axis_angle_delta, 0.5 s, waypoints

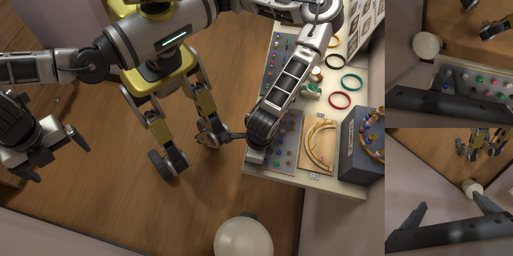R 252 -392 272, 0 0 -100, 0 100 0, 110. L 432 37 23, 0 0 -100, -63 78 0, 23. Base. Camera 627 -238 812, -43 20 -88, 56 82 -9

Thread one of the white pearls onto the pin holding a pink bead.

left position: 0.3 0.3 0.8; gripper: 1.1
base: 0.0 0.0 0.0
